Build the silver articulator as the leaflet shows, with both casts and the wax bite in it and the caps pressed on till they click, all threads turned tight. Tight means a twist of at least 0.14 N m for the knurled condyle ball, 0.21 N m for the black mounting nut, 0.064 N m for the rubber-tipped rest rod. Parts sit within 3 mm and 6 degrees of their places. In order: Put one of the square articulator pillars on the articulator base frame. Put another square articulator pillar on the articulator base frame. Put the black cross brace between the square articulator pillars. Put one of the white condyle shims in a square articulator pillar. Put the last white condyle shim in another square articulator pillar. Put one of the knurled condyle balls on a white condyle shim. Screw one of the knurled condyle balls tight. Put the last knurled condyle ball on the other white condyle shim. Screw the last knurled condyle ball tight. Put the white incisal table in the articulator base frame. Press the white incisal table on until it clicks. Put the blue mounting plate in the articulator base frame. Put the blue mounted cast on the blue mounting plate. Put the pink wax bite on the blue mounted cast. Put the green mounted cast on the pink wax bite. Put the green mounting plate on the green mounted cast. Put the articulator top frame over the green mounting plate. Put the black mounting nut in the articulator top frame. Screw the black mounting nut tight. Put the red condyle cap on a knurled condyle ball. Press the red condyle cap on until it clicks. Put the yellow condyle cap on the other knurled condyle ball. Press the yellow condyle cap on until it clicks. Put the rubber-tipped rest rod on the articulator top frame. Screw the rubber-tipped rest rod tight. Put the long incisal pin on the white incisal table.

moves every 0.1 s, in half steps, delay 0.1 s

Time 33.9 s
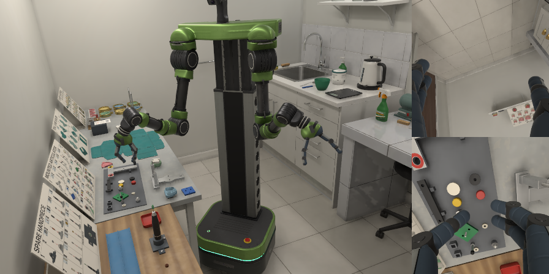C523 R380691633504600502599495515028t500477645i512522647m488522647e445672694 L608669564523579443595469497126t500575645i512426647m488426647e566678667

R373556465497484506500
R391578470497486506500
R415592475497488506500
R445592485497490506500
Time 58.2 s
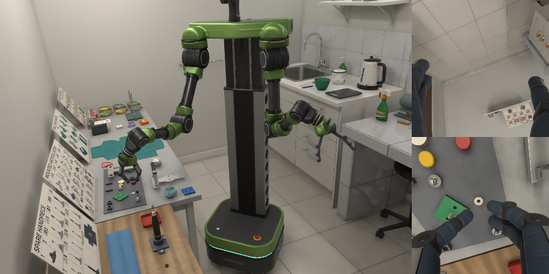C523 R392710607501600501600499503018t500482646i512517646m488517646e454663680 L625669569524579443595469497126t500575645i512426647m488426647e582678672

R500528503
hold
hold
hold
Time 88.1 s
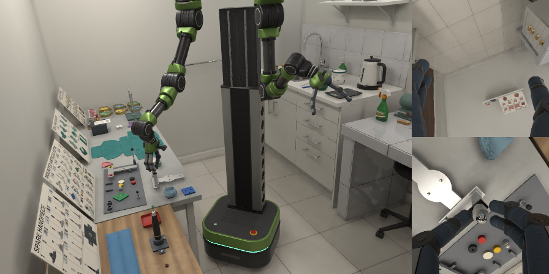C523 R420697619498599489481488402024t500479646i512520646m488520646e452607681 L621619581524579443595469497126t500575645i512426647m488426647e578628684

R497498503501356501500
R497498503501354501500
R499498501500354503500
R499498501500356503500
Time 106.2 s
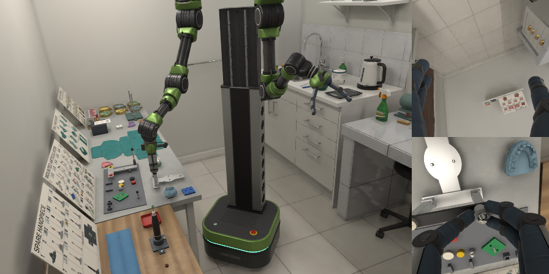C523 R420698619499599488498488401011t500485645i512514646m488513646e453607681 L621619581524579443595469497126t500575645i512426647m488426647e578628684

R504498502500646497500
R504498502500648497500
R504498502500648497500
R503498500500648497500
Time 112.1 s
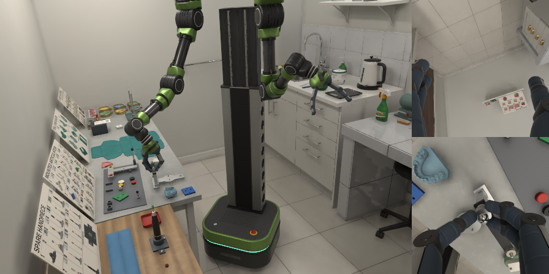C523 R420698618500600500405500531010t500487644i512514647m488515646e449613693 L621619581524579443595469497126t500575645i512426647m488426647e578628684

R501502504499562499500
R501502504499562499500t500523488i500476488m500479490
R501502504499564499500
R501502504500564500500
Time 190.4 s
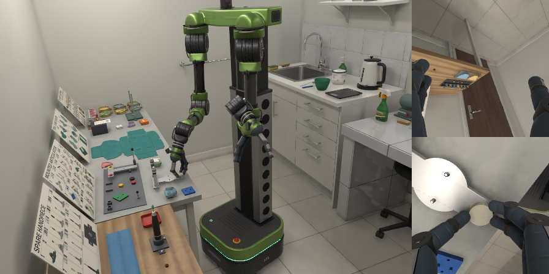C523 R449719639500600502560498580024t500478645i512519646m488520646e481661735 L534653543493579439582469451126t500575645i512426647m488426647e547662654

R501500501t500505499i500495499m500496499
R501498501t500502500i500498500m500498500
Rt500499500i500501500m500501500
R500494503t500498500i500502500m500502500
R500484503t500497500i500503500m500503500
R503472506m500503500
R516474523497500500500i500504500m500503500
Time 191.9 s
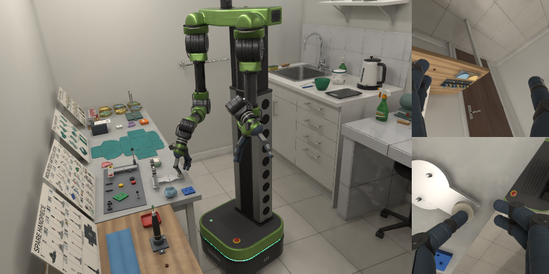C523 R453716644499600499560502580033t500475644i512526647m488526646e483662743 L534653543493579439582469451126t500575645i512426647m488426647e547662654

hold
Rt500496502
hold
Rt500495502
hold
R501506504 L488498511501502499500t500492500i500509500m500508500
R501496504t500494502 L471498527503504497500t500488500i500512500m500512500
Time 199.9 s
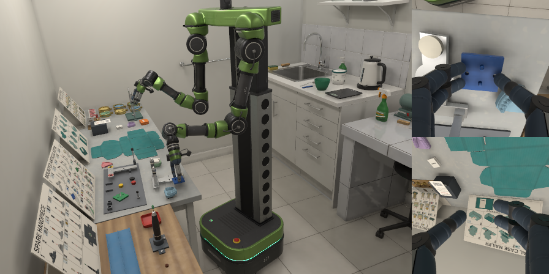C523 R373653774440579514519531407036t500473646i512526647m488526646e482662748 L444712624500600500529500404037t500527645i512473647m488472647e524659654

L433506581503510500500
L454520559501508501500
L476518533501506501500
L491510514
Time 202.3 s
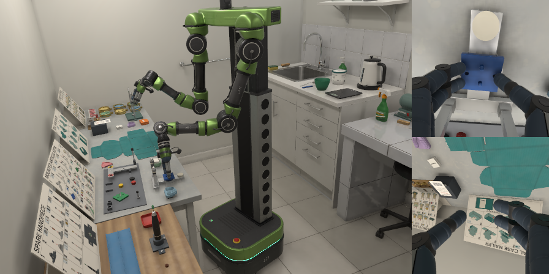C523 R373653774440579514519531407036t500473646i512526647m488526646e482662748 L434716635499600502524502403037t500527645i512472647m488472647e516656656

hold
hold
L503498500
hold
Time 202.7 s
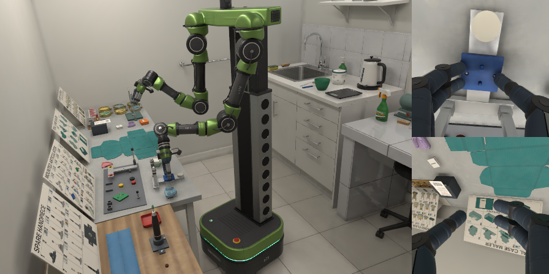C523 R373653774440579514519531407036t500473646i512526647m488526646e482662748 L434717635499600502524502403037t500527645i512472647m488472647e516656656

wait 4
L501498499
L501496499t500493498i500506498m500506498
Lt500508500i500493500m500493500
L501492499t500518501i500484500m500484500
L503478492499508501500t500520500i500482500m500482500
L507464480499516501500t500514500i500488500m500488500
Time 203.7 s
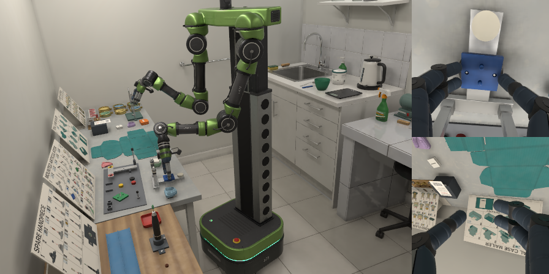C523 R373653774440579514519531407036t500473646i512526647m488526646e482662748 L434716635499600502523502403062t500540646i512461647m488461647e517657656

L511456450499532501500t500505499
L515458419500544500500t500501500
L520466389500554500500
L522472374497560500500
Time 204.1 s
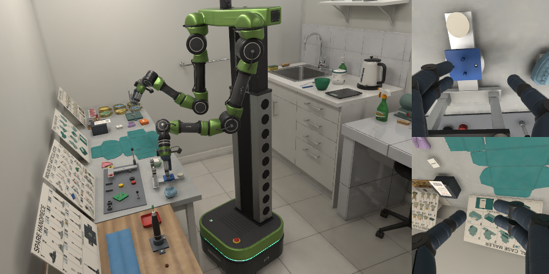C523 R373653774440579514519531407036t500473646i512526647m488526646e482662748 L435709623499600502500502400072t500546645i512456647m488456647e521658653

L523482368496562501500
L521490375496560501500
L517506397496552501500
L513518428496542501500
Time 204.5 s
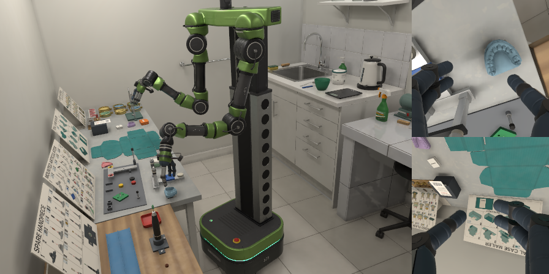C523 R373653774440579514519531407036t500473646i512526647m488526646e482662748 L439707602500600501466501406072t500546646i512456647m488456647e525659649

L509520459499528501500
L505512482499514501500
hold
hold
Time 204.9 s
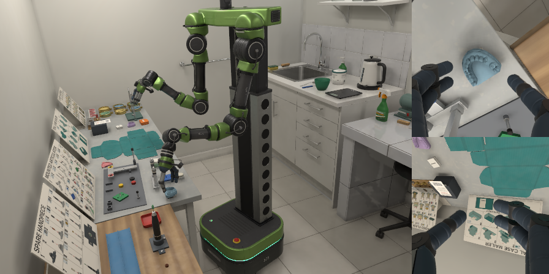C523 R373653774440579514519531407036t500473646i512526647m488526646e482662748 L439710597500600500455500411072t500546646i512456647m488456647e526659648

hold
L501506499
L501516499
L501528499
L501536499
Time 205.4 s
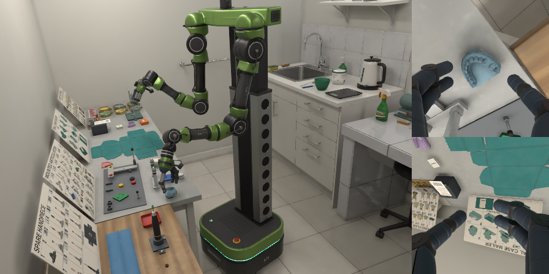C523 R373653774440579514519531407036t500473646i512526647m488526646e482662748 L439711597500600500455500411072t500546646i512456647m488456647e526659648

L501542499
L501542499
L503534500
L503522500
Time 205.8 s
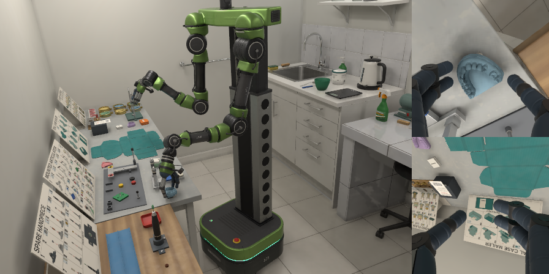C523 R373653774440579514519531407036t500473646i512526647m488526646e482662748 L439718597500600500455500411072t500546646i512456647m488456647e526659648

L501510501
hold
hold
hold
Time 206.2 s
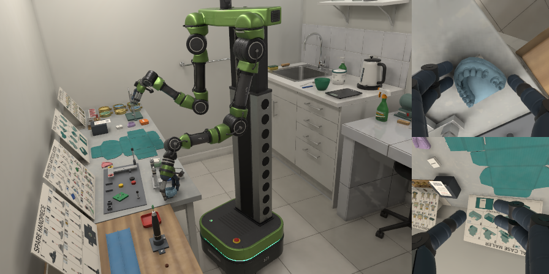C523 R373653774440579514519531407036t500473646i512526647m488526646e482662748 L439721597500600500455500411072t500545646i512456647m488456647e526659648

Lt500496500i500504500m500504500
Lt500495500
Li500504500m500505500
Lt500495500i500505500m500505500
Lt500495500i500505500m500505500
Lt500500499i500505500m500505500
Lt500499500i500500499m500500499
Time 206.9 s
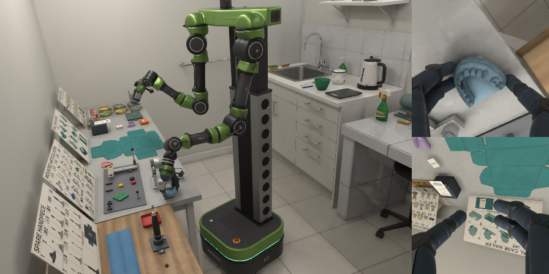C523 R373653774440579514519531407036t500473646i512526647m488526646e482662748 L439721597500600500455500411061t500540645i512461647m488462646e526659648

Lt500494499i500504499m500503499
Lt500488499i500507499m500506499
Lt500485498i500511499m500510499
L503498500
Lt500486498i500512499m500512499
hold
Li500512498
Lm500511498
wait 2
L501472501
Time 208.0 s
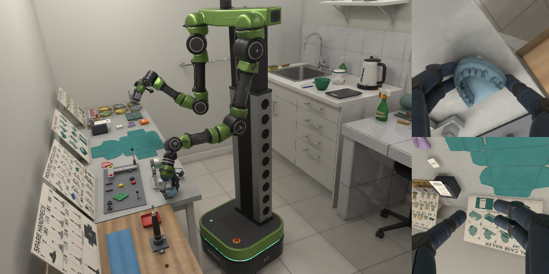C523 R373653774440579514519531407036t500473646i512526647m488526646e482662748 L439721597500600500455500411058t500538645i512462647m488463647e526659648

L501440501
L500402506
L501376513
L499358525500502500500
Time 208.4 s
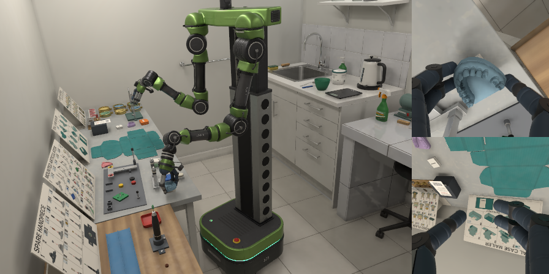C523 R373653774440579514519531407036t500473646i512526647m488526646e482662748 L439707598499600500455499411058t500538645i512462647m488463647e526659648

L497348541
L492352565501504499500
L488370590501504499500
L485420617501506499500
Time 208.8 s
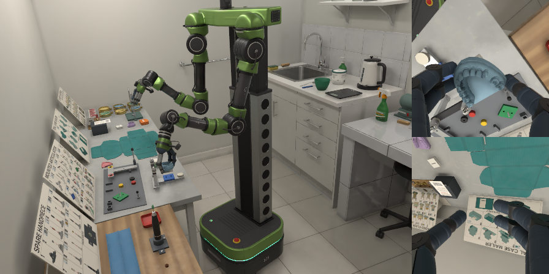C523 R373653774440579514519531407036t500473646i512526647m488526646e482662748 L438683607499600500453499412058t500538645i512462647m488463647e523658649

L483476632
L485544625501504499500
L487596604501504499500
L491628573500504500500
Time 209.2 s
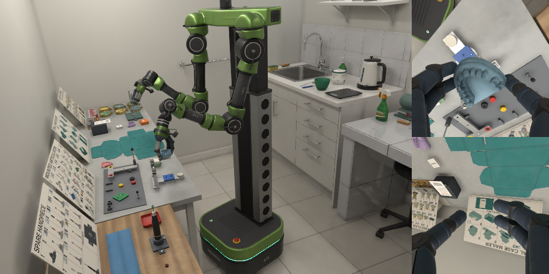C523 R373653774440579514519531407036t500473646i512526647m488526646e482662748 L435686628500600500451500413058t500538645i512462647m488463647e524659654

L497638547
L499624525
L502602511
L501562504
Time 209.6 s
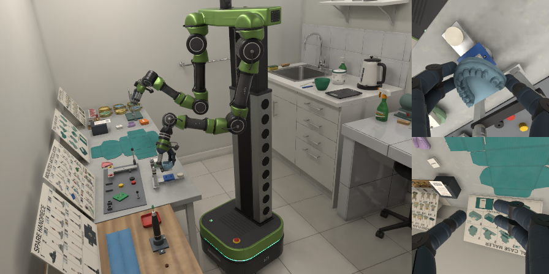C523 R373653774440579514519531407036t500473646i512526647m488526646e482662748 L434707634500600500450500413058t500538645i512462647m488463647e528660656

L503530500
hold
hold
L503498500
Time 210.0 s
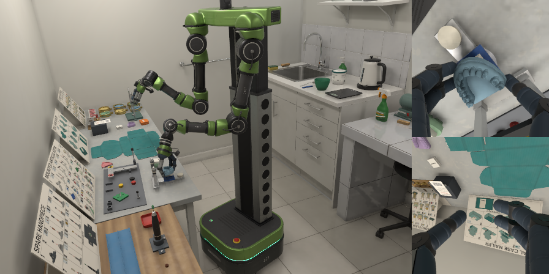C523 R373653774440579514519531407036t500473646i512526647m488526646e482662748 L434711634500600500450500413058t500538645i512462647m488463647e529660656

hold
L503500500504500502500
L501504499508500503500
L500508497510498505500
L501510499508498503500
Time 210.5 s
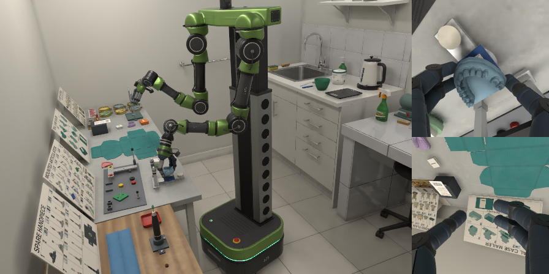C523 R373653774440579514519531407036t500473646i512526647m488526646e482662748 L433712634498600503450502413058t500538645i512462647m488463647e529660656

L503512497
L503512500
L503510500
L503508500
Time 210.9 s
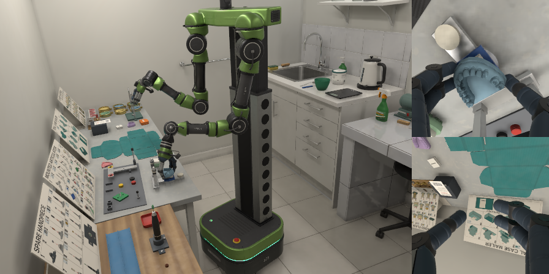C523 R373653774440579514519531407036t500473646i512526647m488526646e482662748 L434714634498600505451504413058t500538645i512462647m488463647e529660656

L503508500
hold
L503504500
L503498500
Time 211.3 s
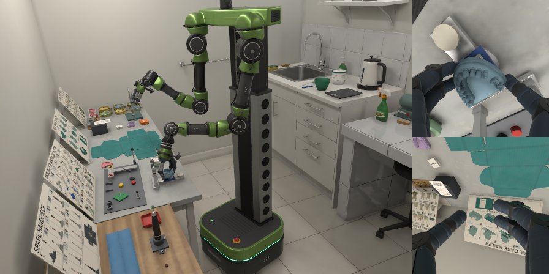C523 R373653774440579514519531407036t500473646i512526647m488526646e482662748 L433715634497600505451503413058t500538645i512462647m488463647e530660656

hold
hold
hold
hold
hold
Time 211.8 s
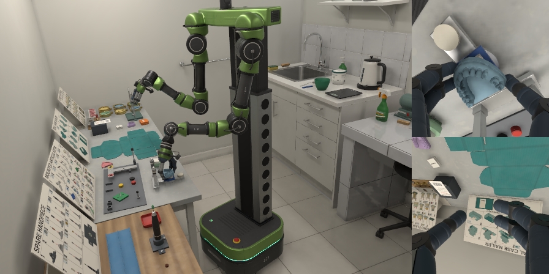C523 R373653774440579514519531407036t500473646i512526647m488526646e482662748 L434715634498600505451503413058t500538645i512462647m488463647e530660656

R482502486490502509500t500492500i500508500m500508500 Lt500493499i500506499m500505499
R459504470477504519500t500484500i500517500m500517500 L501496499t500499500i500500501m500500501
R431508452462506529500t500484500 Lt500502500i500498500m500499500
R412508437449510539500m500511500 L503490500t500503500i500497500m500497500
R396506425433514545500 L503470500t500503500
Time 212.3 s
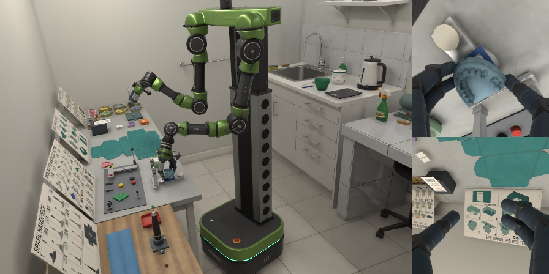C523 R364654768431573504514519403064t500458646i512540647m488540647e478662748 L434715634498600505451503413062t500540645i512460647m488461647e529660656

R386504417423520549500i500502500 L503444500i500498500m500498500
R382500416410526550500 L507410496497494500500i500499500m500498500
R380500417400530551500 L513384491494488500500
R387500424395536548500 L531368474490478501500
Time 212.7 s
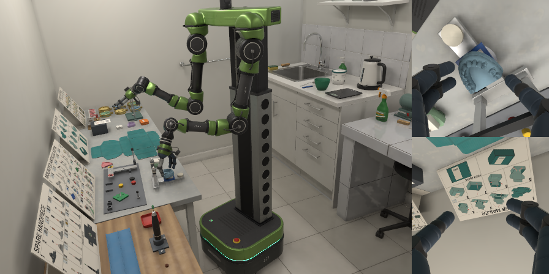C523 R344654754413548486502475403069t500456646i512542647m488542647e470661747 L434704633497600504452502412066t500542645i512458647m488459647e529660656

R394502435391542543500 L551364458487470501500
R406508448388546535500 L573372438486464502500
R417516457385550529500 L588384425483460502500
R429530467387554522500 L601402412481458503500
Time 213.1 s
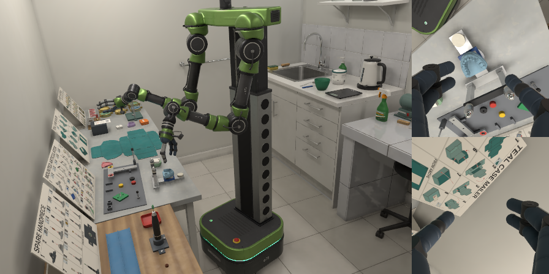C523 R326655743402516489494422438070t500456646i512542647m488542647e460659746 L442682626496600496468495405066t500542645i512458647m488459647e530660655

R437542473387556516500 L610416407481456503500
R449556477389560509500 L616428402481456506500
R460566480389562504500 L621438398481458506500
R473580476391564497500 L621446395480458508500
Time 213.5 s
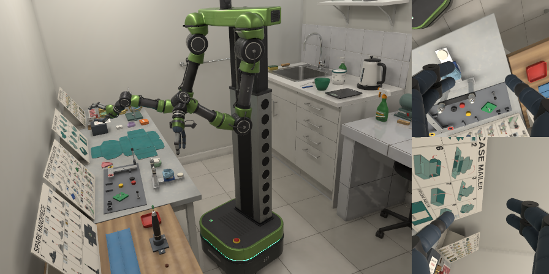C523 R315662739402507516493400501070t500456646i512542647m488542647e451656743 L460668610494599485493485401067t500542645i512458647m488459647e537661654

R484590474394566491500 L624454392480458508500
R499602463396570484500 L624458392480458510500
R509608457399572479500 L625464391481458512500
R521610443401574474500 L626468392480458513500
